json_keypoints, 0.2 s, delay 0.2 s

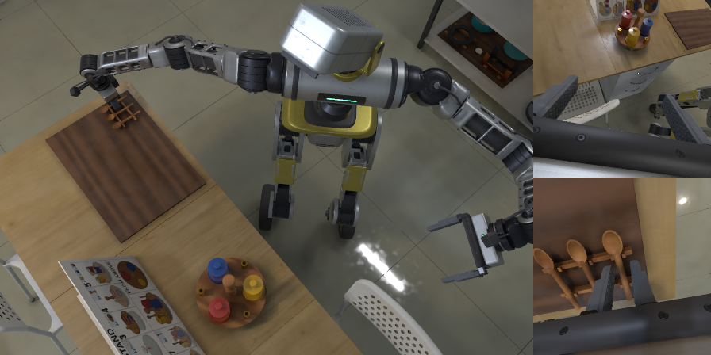R -69 -719 30, -6 7 -100, -71 -71 0, 22. L 467 248 380, 16 -75 -65, -97 -24 4, 110. Base. Camera 864 -127 1511, -43 -3 -90, -10 99 2
{"right": {"points": [-61.2, -727.0, 149.7, -53.8, -703.7, 30.3, -83.8, -733.7, 30.2]}, "left": {"points": [447.1, 338.0, 457.5, 403.8, 232.6, 382.3, 529.8, 264.3, 377.8]}, "base": [0.0, 0.0, 0.000]}

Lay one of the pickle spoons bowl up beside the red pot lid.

{"right": {"points": [-61.6, -726.4, 148.3, -61.1, -711.7, 28.8, -75.6, -726.2, 28.7]}}
